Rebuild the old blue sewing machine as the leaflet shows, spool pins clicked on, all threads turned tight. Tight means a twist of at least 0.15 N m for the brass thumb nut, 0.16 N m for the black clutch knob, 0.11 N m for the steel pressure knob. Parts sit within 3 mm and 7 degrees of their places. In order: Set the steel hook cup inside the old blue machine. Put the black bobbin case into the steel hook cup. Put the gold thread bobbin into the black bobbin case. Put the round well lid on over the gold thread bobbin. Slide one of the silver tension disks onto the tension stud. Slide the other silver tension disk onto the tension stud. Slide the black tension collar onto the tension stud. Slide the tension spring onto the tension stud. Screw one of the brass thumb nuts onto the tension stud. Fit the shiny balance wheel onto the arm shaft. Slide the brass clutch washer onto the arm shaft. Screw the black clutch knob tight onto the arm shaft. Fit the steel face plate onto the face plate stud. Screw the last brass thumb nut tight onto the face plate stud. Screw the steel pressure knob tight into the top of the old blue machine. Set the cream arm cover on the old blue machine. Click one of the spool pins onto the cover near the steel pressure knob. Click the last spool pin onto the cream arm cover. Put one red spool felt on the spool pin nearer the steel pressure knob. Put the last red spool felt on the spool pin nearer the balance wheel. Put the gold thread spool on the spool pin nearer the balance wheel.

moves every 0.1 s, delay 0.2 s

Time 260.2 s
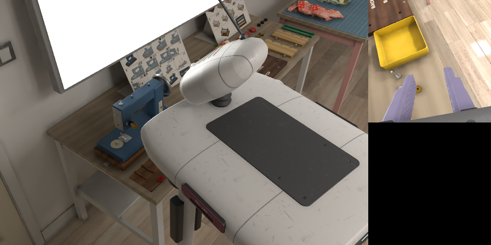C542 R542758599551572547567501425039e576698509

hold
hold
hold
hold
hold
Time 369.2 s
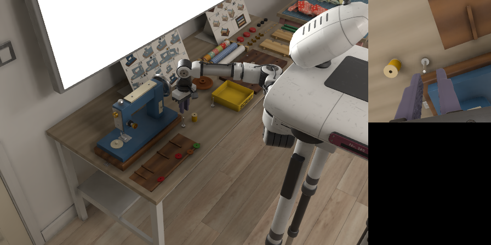C542 R499786593499600500432499426020e589729579

hold
R500500500
hold
hold
hold
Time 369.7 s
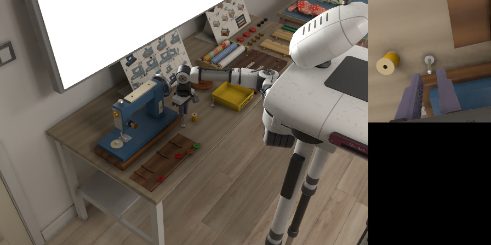C542 R498795597499600500440499420020e587733579

hold
hold
hold
R500511500
R500521500
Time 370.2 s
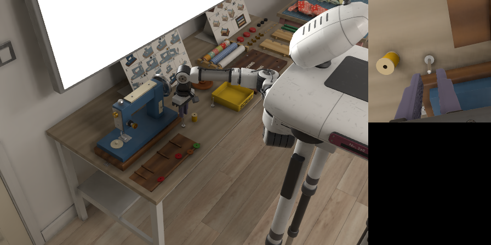C542 R498795597499600500440499420020e587733579

R500525500e498508499
R500522500e498507499
R501519500
R500518500
R500515500
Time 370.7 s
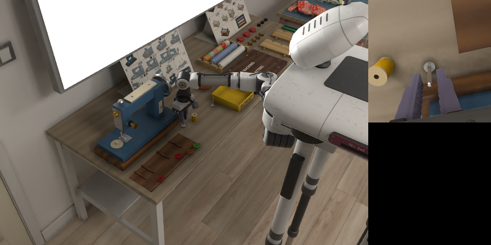C542 R498804597500600500440499420020e586737578

R500511499
R500505500
hold
hold
R500500500500500500480
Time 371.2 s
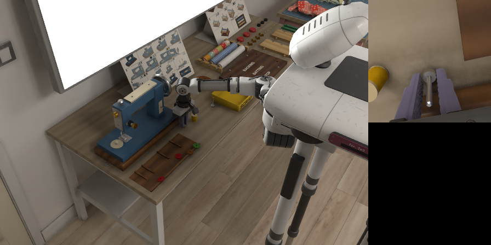C542 R498811597499600500440499420020e586741577

hold
hold
hold
hold
hold
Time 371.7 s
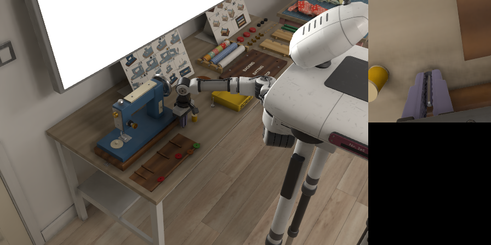C542 R498811597499600500440499420005e586741577

hold
hold
hold
R500491500
R500481499501500501500
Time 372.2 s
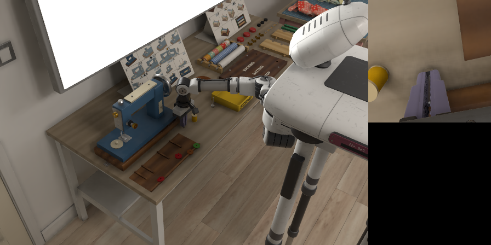C542 R498811597499600500440499420005e586741577

R499469493503499503500e511485502
R497460486504499506500e515481502
R493453482504500506500
R489451480502501504500
R484451482499503502500e488477504
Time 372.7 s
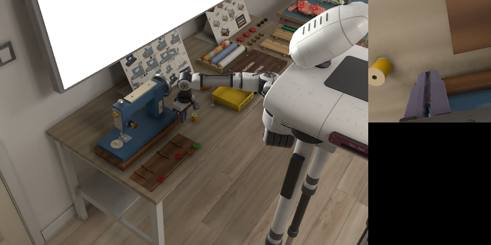C542 R497799594494600504441500420005e590735578

R480452484497504499500
R477451486496505497500
R474452487496505497500
R472455487496505496500e464472498
R470456487497506496500
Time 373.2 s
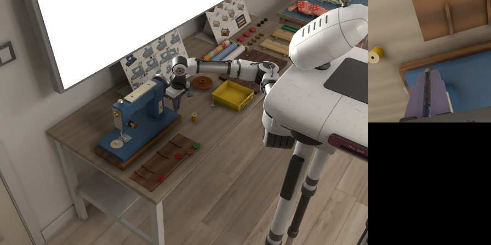C542 R489772585493600503436498423005e583723580

R467457487497506497500
R464461488498506498500
R459466490499506498500
R454472491500506498500e449479481
R450478493502506500500e448481477
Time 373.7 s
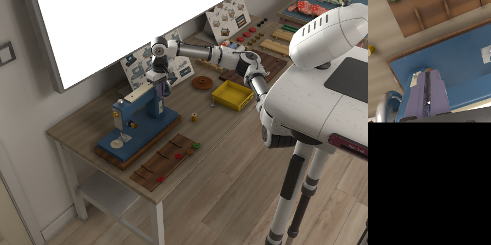C542 R472749578499600497428497430005e561710576

R449484496503505501500e449486473
R457496500503503501500
R467505502502502501500
R482507503
hold
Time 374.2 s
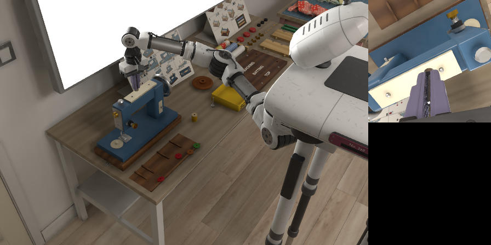C542 R447738574500600498422499437005e534702564

hold
hold
hold
hold
R500501500
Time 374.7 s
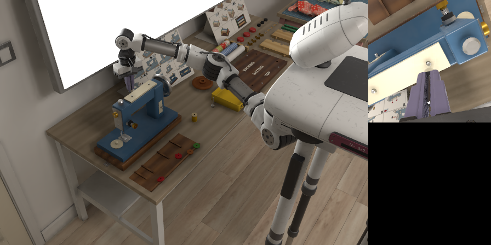C542 R442740575499600499421499438005e529703561

hold
hold
hold
hold
hold
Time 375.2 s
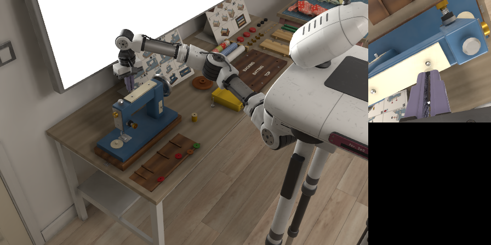C542 R442740575499600499421499438005e529703561

hold
hold
hold
hold
hold
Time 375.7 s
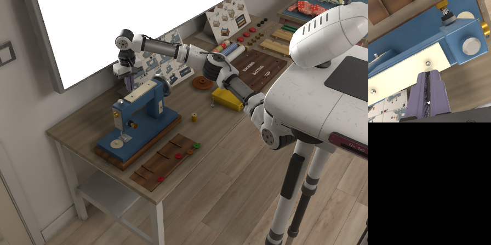C542 R442740575499600499421499438005e529703561

R502509498
R503516496
R503515497
R501509499
R500506500
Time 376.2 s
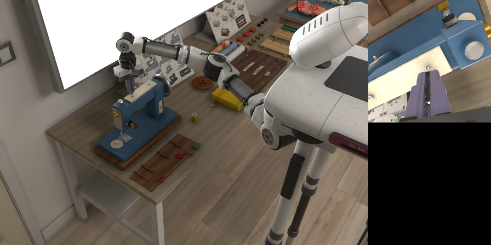C542 R443744574499600500421499438005e531705562

R500508500
hold
hold
hold
R500510500
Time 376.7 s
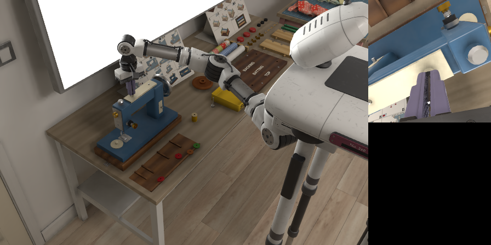C542 R443745574499600500421499438005e532706563

R500512500
R500514500
R500516500
R500517500
R500519500
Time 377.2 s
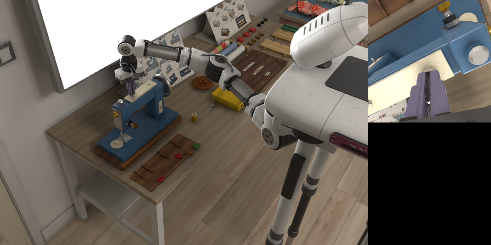C542 R443746574498600500421499438005e532707563

Re500503501
hold
hold
hold
hold
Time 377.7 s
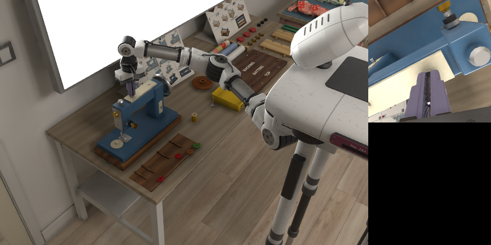C542 R443747574498600500421499438005e532706563

R500512500
R500508500
R500503500
R500500500
R500499500
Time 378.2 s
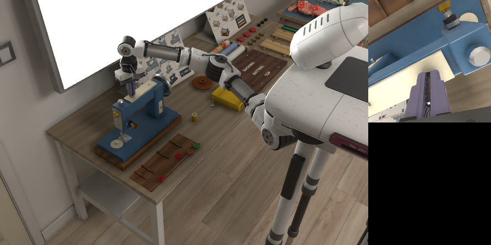C542 R443747574499600500421499438005e532706563

hold
hold
hold
hold
hold
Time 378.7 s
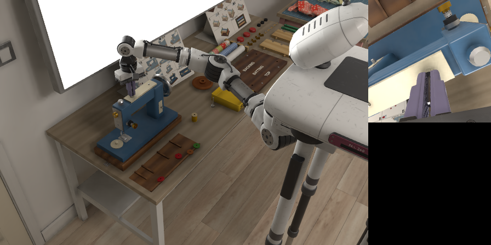C542 R443747574499600499421499438005e532706563

R500499500500500500533
hold
hold
hold
hold
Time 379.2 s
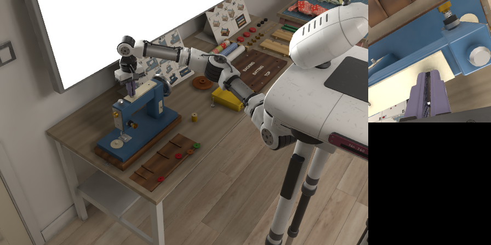C542 R443747574499600499421499438005e532706563

hold
hold
hold
hold
hold
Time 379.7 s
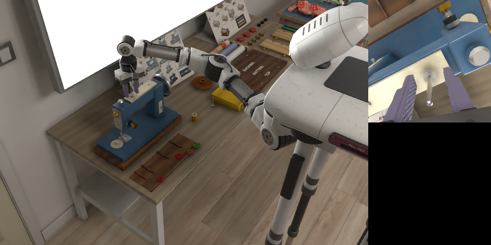C542 R443746574499600499421499438038e532706563

hold
R500492500
R500483500
R500469500
R503461502500501500482
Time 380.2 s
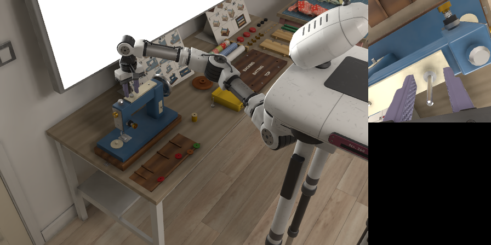C542 R443745574500600499421499438038e531706563

R518469512500504500500e513481504
R535483523500508500500
R544495530500512500500
R545502530500513500500
R545506530500514499500e543504519
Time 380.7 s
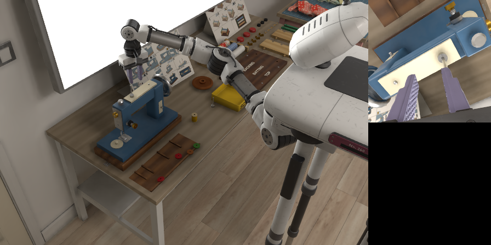C542 R451731579499600500418499443025e537698564

R545507529499515500500e543501516
R545510529499516500500e544495512
R544513530500516500500e543495509
R543517529500517499500e539503508
R541522527500517499500e536510507
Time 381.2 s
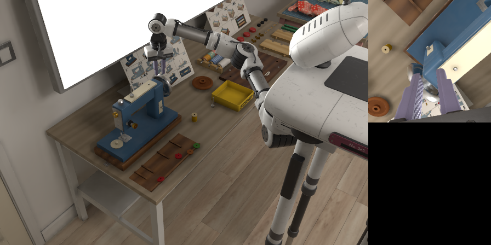C542 R475734595499600500406499467020e560698574

R539526527500517500500e535512506
R538528526500518500500e532515505
R537532524500518500500e532515503
R535535523500517500500
R533537522500517500500
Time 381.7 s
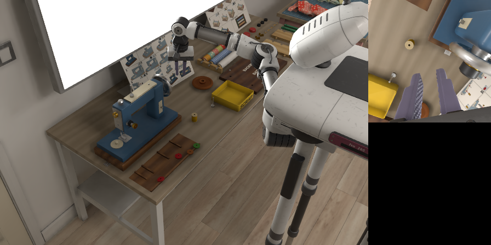C542 R497746610499600500400499499020e580703578

R532538521500517500500
R531538521500517500500e522517499
R531539521500516500500e519519499
R532539521500515500500e517523499
R531539521500515500500e516524498
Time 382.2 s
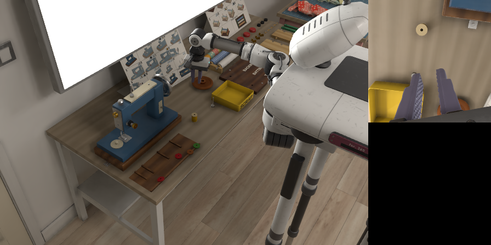C542 R514766622499600500405499531020e594713578

R531539521500514500500
R530539520500512499500
R525536516501509499500
R517530512501507500500
R509518506
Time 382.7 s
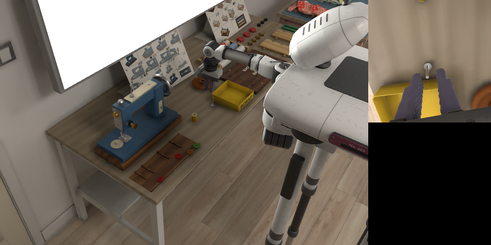C542 R531787633499600499417500555020e602725577

hold
R500500500
hold
hold
hold
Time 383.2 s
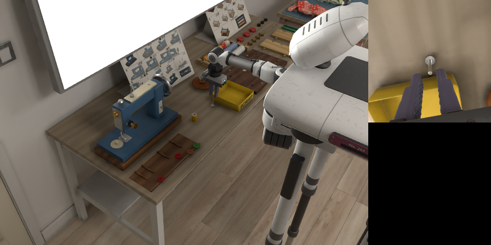C542 R536795637499600500420499560020e604730576

hold
hold
R500511500e499502500
R500521500e497508500
R500525500e498510499
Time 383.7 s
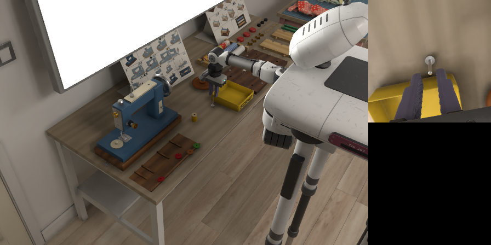C542 R536795637499600500420499560020e604730576

R500522500
R500520500
R500518500
R500515500
R500510500
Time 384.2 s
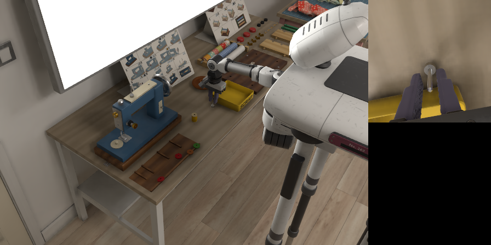C542 R536807637499600500420499560020e602735576

R500505500
hold
hold
R501500500500500500480
hold
